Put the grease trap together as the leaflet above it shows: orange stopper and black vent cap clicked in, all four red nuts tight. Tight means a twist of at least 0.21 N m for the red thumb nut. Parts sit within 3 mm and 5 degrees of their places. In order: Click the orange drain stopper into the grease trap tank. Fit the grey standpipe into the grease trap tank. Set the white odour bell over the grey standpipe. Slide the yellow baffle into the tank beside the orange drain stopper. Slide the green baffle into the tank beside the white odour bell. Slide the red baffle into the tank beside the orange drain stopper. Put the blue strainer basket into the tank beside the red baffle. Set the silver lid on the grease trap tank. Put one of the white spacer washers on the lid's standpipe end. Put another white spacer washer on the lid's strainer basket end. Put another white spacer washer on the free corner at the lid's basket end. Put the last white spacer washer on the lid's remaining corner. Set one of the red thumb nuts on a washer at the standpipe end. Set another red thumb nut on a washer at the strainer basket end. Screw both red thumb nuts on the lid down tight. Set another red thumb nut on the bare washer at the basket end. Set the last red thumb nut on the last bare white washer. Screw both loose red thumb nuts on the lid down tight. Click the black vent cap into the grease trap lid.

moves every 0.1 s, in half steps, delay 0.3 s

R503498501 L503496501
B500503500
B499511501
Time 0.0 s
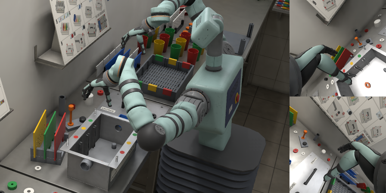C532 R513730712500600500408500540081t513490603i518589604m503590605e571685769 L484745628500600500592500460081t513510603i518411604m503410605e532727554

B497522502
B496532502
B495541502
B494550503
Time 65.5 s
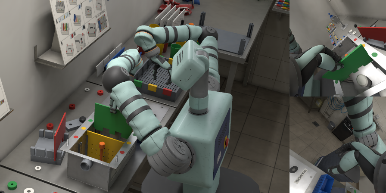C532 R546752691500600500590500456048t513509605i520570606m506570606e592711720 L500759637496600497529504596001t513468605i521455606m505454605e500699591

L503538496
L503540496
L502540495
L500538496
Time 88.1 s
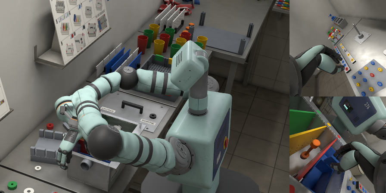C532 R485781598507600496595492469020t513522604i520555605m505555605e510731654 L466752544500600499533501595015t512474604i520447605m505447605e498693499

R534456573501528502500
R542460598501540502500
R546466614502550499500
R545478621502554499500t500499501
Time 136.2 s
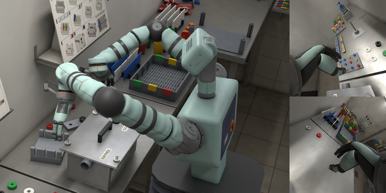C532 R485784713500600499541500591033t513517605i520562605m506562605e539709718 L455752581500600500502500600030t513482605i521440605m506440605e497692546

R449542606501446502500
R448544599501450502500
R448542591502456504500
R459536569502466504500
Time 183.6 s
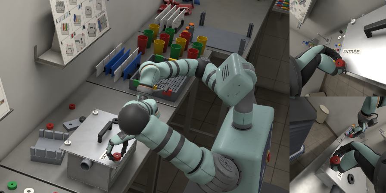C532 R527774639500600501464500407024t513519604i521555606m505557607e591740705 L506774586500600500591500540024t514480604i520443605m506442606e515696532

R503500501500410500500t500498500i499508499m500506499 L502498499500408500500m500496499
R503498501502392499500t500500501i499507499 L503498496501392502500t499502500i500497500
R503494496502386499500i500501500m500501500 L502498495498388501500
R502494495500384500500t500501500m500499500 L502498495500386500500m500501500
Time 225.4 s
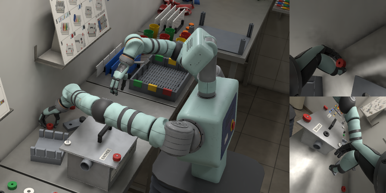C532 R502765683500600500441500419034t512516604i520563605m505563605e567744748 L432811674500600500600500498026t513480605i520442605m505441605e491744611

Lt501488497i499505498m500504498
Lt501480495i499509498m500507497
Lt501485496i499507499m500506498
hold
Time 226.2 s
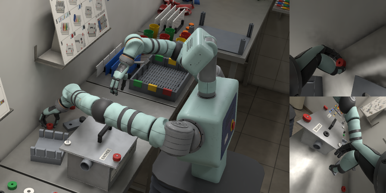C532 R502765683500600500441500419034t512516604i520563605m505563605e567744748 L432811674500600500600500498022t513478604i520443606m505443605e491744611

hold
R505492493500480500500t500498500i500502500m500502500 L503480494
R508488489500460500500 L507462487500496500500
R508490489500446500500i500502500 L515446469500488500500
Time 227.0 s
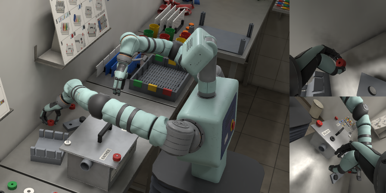C532 R503764682500600499476499403038t512514604i520565605m505565605e562743745 L435801668499600500600501506022t513478604i520443605m505443605e487732603

R503500492503434501500 L538424405499450498500
R502502495500434500500 L540426404499450498500
R500504496500434500500 L543428405499452498500
R496502497501434502500 L544428407497454499500
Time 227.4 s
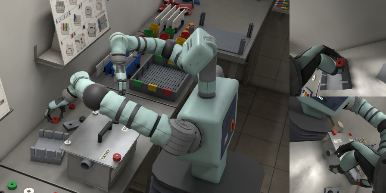C532 R504764680500600500527500404038t512514604i520565605m505565605e553739740 L443785648499600501592500540022t513478604i520443605m505444605e485714589

R495504498501434502500 L544426407497456499500
R496506500501434502500 L546426408498460496500
R496506500500434500500 L548426411498466496500
R492508502500434500500 L548430416497470499500
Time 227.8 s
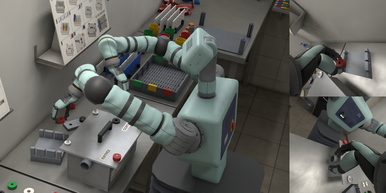C532 R503766680500600500571499429038t512514604i520565605m505565605e545731733 L452769628499600501573500568021t513478604i520443605m505444605e488700576

R488508504501434502500 L546438424497474499500
R488510507501432502500 L537454442497482499500
R488512507501432502500 L525474462497490499500
R484512508500434500500 L513488482499494498500
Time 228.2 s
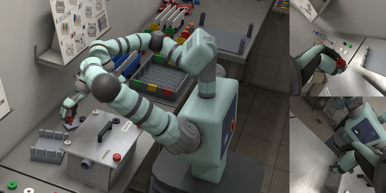C532 R501768681501600500594499467038t512514604i520565605m505565605e539724726 L461756612499600501557500582021t513478604i520443605m505444605e494691564

R481512512500434500500 Lt500484496i499509498m500507498
R480514513499434503500 L503496501t500487497i499508498m501505498
R479516516498434501500
R477518517500434500500
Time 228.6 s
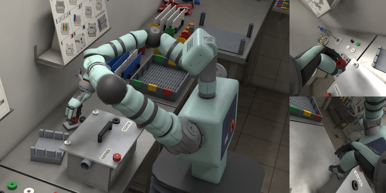C532 R497772683501600500597499524038t512514604i520565605m505565605e534713712 L465752605500600501551500586022t513478604i520443605m505444605e498687556

R475518518501432502500
R470520520499432503500
R466522522498434501500
R464524526500436500500e497510504
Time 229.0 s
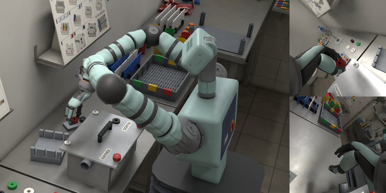C532 R491776687501600500573499569038t512514604i520565605m505565605e532709706 L465752605500600500551500586022t512478605i520444605m506444605e498687556

R460524528501434502500e500514513
R456528532499434503500e501516520
R453530536499434503500e505522527
R450532538499434503500e506530533
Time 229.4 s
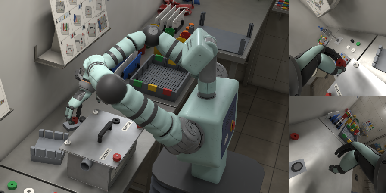C532 R482782692501600500530499595038t512514604i520565605m505565605e532710707 L465752605500600500551500586022t512478605i520444605m506444605e498687556

R441534542499434503500
R437536547498436501500
R432538552498434501500
R429540553499436503500
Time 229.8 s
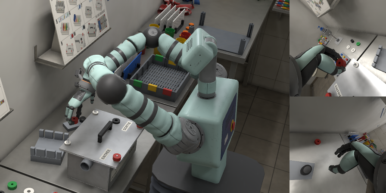C532 R470789701501600500479500598038t512514604i520565605m505565605e533715713 L465752605500600500551500586022t512478605i520444605m506444605e498687556

R432540552499440503500
R451532540497454504500
R472524524497468504500
R488512511499482503500
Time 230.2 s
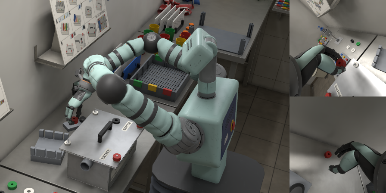C532 R454799712502600501435501576038t512514604i520565605m505565605e534726719 L465752605500600500551500586022t512478605i520444605m506444605e498687556

R498502505
R503498501499500503500
R502498499
hold
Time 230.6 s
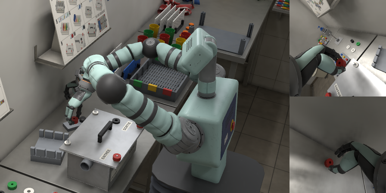C532 R450802715501600501424501565038t512514604i520565605m505565605e534730721 L465752605500600500551500586022t512478605i520444605m506444605e498687556

hold
Lt502486496i499507498m499506498
hold
R504496500
L503498501
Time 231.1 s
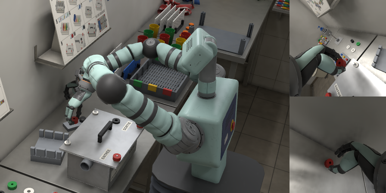C532 R450803715500600500424500565038t512514604i520565605m505565605e535731721 L465752605500600500551500586022t513478604i520443605m505444605e498687556

hold
hold
hold
R503508501 L502496499
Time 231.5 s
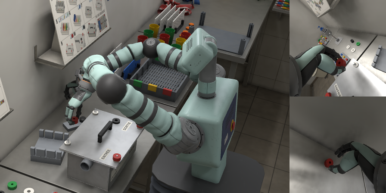C532 R450802715500600500424500565038t512514604i520565605m505565605e535731721 L465752605500600500551500586022t513478604i520443605m505444605e498687557

R503522501
R503526501
R503524501t500503500i500497500m500497500
R503522501t500505500i500495500m500495500
R504518500i500495500
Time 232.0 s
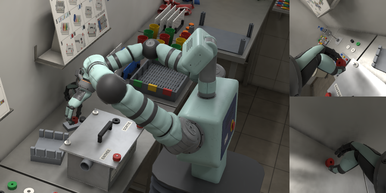C532 R450805715500600500424500565038t512514604i520565605m505565605e534732721 L465752605500600500551500586022t513478604i520443605m505444605e498687557

R504510500t500504500i500495500m500495500
Rt500503500i500495500m500495500
R502496499t500503500i500495500m500495500
Rt500500501i500495500m500495500 Lt500487496m500505498
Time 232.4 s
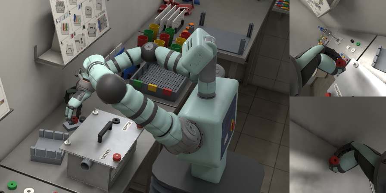C532 R450811716500600500424500565029t512518604i520560605m505561605e534736720 L465752605500600500551500586022t513478604i520443605m505444605e498687557

Rt500502500i500498500m500499500
Rt501511497i499496498m500496498
Rt502520495i499493498m500493497
Rt502521494i499491497m500491496
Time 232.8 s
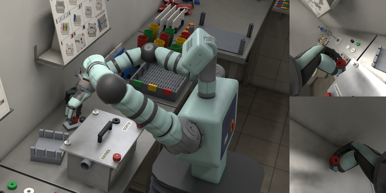C532 R450811716500600500424500565025t512518605i520556606m505556606e534736720 L465752605500600500551500586022t513478604i520443605m505444605e498687557

Ri499490497m500490496
Ri498489497m500489496
Rt501519494
hold
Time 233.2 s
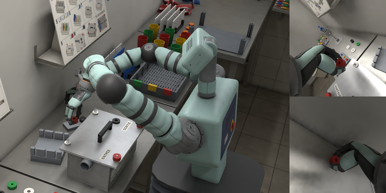C532 R450811716500600500424500565022t513522604i520555605m505556605e534736720 L465752605500600500551500586022t512478604i520443605m505444605e498687557

hold
R506480499
R512464498
R533454494
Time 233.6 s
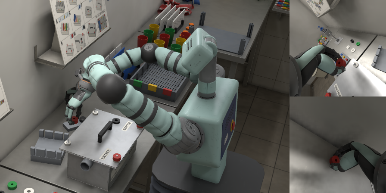C532 R450811716500600500424500565021t513521604i520555605m506556605e534736720 L465752605500600500551500586022t512478604i520443605m505444605e498687557

R555448489
R560436484
R551430480
R533446481
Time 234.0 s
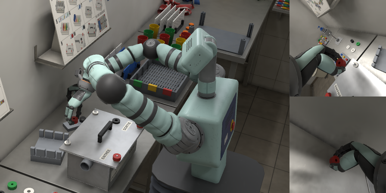C532 R453805715500600500424500565021t513521604i520555605m506556605e536731723 L465752605500600500551500586022t512478604i520443605m505444605e498687557

R518470484
R507486492
hold
hold
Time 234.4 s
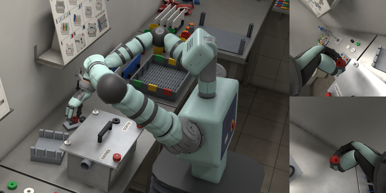C532 R464792711500600500424500565021t513521604i520555605m506556605e543718728 L465751605500600500551500586022t512478604i520443605m505444605e498687557

hold
B500501500
B500510500
B500524501
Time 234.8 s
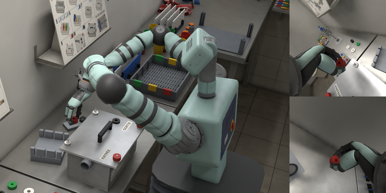C532 R464791710500600500424500565021t513521604i520555605m506556605e543718728 L465752605500600500551500586022t512478604i520443605m505444605e498687557

R499496489 B499535501
B499536501
B500528501
hold
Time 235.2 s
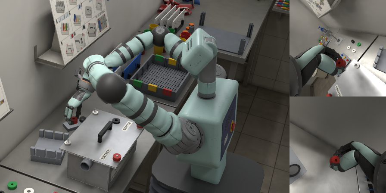C532 R462792705500600499424500565021t513521604i520555605m506556605e539718719 L463751600499600499551501586022t512478604i520443605m505444605e495687547

hold
hold
hold
R499494489500500500500
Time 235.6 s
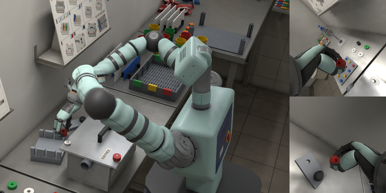C532 R457791691501600501424500565021t513521604i520555605m506556605e537718712 L458752585500600502551498586022t512478604i520443605m505444605e492687541

hold
hold
Ri499491497m499490496
hold
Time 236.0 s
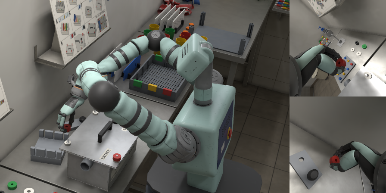C532 R458791696500600499424501565021t513521604i520555605m506556605e537718713 L460751591499600500551500586022t512478604i520443605m505444605e492687541

R505498504
R504494498500498500500 L504496503
R508480489500490500500 L505498504500504500500
R515464476500478500500 L505502513500512500500
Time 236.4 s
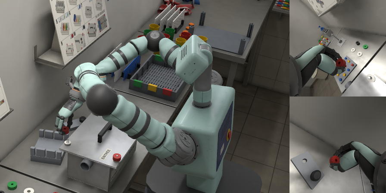C532 R458791695500600500424500565021t513521604i520555605m505556605e537718713 L459752589500600500551500586022t512478604i520443605m505444605e492687541

R527452456500462500500 L507516530500522500500
R540444438500448500500 L508530545500530500500
R548440427500440500500 L506540554500538500500
R551438421500438500500 L502542551500540500500t501486497i499509498m500507498
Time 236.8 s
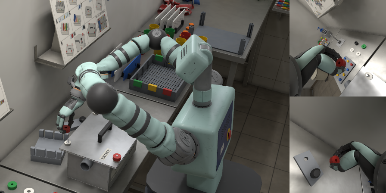C532 R460786691500600500417500555021t513521604i520555605m505556605e541714715 L460753592500600500557500582022t512478604i520443605m505444605e491688544

R553438416500436500500 L502534533501530502500t502484495i499510497
R551442417499436498500 L500524513501516502500t502481495i499511497m500508497
R548450423499440498500 L501514502t502484496i499509498m500507498
R542460433499448498500 L502504499500504500500t501487497i499507498m500505498
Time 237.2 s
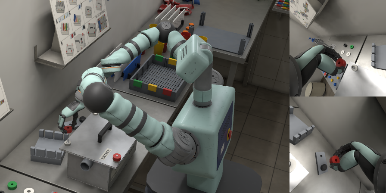C532 R470774675500600501401500513021t513521604i520555605m505556605e549706718 L460762603500600499577501564022t512478604i520443605m505444605e488692549

R527478456497462499500 L500500500
R513496477497476499500 Li499508498
R508502489500488500500
R506502495500494500500
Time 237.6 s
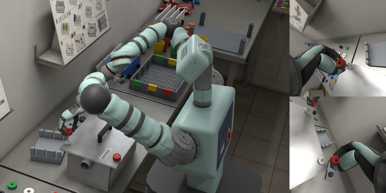C532 R479765661500600501403500475021t513521604i520555605m505556605e552704719 L460765604499600499580501560022t513478604i520443605m505444605e487693550

hold
hold
hold
hold
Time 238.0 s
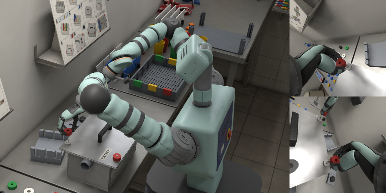C532 R481765658500600500407500463021t513521604i520555605m505556605e552705719 L460765604500600499580501560022t513478604i520444605m505444605e487693550

hold
hold
R501498497
L504498498
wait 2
R501498497 L501498497
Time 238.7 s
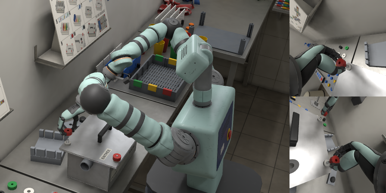C532 R481765657500600500407500463021t513521604i520555605m505556605e552705719 L460765604499600499580501560022t513478604i520444605m505444605e487693550

R501508497t500520494 L500508496
R501518497501500502500 L502520495
R501520497 L502522495498500501500
R501518497 L502518495
R501516497 L504516498
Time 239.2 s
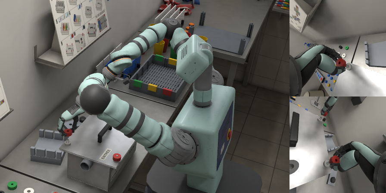C532 R480767657500600500407500463021t512521604i520555605m505556605e551706719 L460767604500600499580501560022t513478604i520444605m505444605e486694550

R504512498 L504512498
R504504498 L502506499t502486496
Lt502484495i498510497m500507498
L502506499500500500500t503483495i498511497
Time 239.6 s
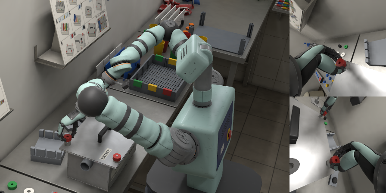C532 R480771657499600500407500463021t512521604i520554605m505556605e549708719 L460771603499600498580502560022t512478604i520443605m505444605e485696551

Lt503482494m500508497
Lt503482495
L502502499
L502494499
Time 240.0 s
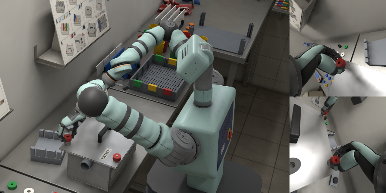C532 R480772657499600500407500463021t512521604i520554605m505556605e549708719 L460771603499600499580502560021t512477604i520443605m505444605e485696551

L502484499
L502476499
Rt502520493i499492498 L504474498t501488497i499509498m500505499
L504482498
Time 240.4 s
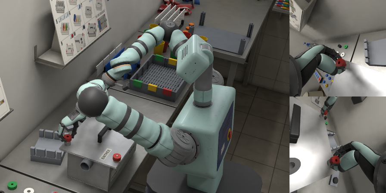C532 R480772657499600500407500463021t512521604i520554605m505556605e549708719 L460771603499600498580502560021t513478604i520443605m505444605e485695550

R502498499
hold
hold
hold
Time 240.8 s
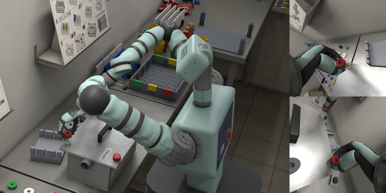C532 R480772657499600500407500463021t512522604i520555605m505556605e549708719 L460767603499600498580502560022t513478604i520443606m505444605e486694550

L502508499496500502500
L501520502494500501500
L501522502
L502518499498500501500
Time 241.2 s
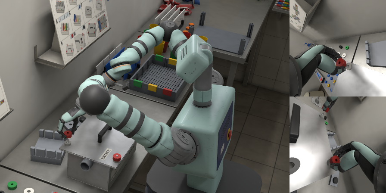C532 R480772657499600500407500463021t512522604i520555605m505556605e549708719 L460767603499600498580502560022t513478604i520443606m505444605e486694551

hold
L501502497
hold
hold
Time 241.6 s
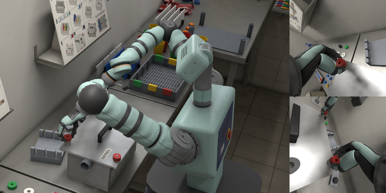C532 R480772657499600500407500463021t512522604i520555605m505556605e549708719 L460772603498600495580504560022t513478604i520444606m505444605e485696553

R502504499 L502504499
R502508499500508500500 L502508499500506500500
R501506497500544500500 L501506497500542500500
R501500497500580500500 L500500496500582500500t501485496i498509497m500505498
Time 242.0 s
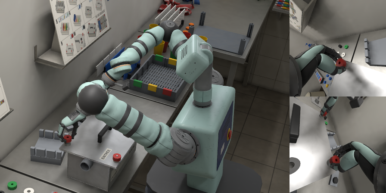C532 R480772657499600500407500463021t512522604i520555605m505556605e549708719 L460772603498600495580504560022t513479604i520444605m505444605e485696553

R499500498501598502500 L500500496502600499500t502483495i498510497m500506498
R499500498501602502500 L500500496502602499500t502480494i498511496m500507497
R497498499502602499500 L500500496500602500500
R498500501502604499500t502515496i499493498m500492497 L501500497500604500500t500485496i499508497m500505498
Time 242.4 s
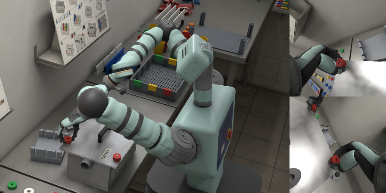C532 R480773657500600500400500504021t512522604i521555605m505556605e543705712 L460773603497600496598504522022t513479604i520444605m505445605e486697540

R501500502500602500500t501505499i500498499m500497499 L501500497502602499500t500495499i500503500m500501500
R501498502500594500500t501500500i500501500m500501500 L501500497502596499500t499501500i500500501m500499500
R501498502502558499500t501499500i500502500m500502500 L500498500503558501500t499502500i500499500m500499500
R503498501502516499500t501499500i500503500m500502500 L501498502503514501500t499503500m500498500
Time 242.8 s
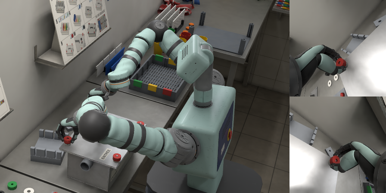C532 R480773657500600501425499567021t511521604i520554605m505556605e535701700 L460774603496600499589503455021t514478604i520443605m505445605e489701524

R505498502500484500500t501498500i500503500m500502500 L504498503500484500500t499503500i500499499m500497500
R504498503498462501500t501496500i500507500m500505500 L505496504499464498500t500505500i500496500m500494500
R503498501498438501500t501496500m500504500 L505494504498440496500t499504500i500496500
R503498501500420500500t501498500 L502496504500418496500
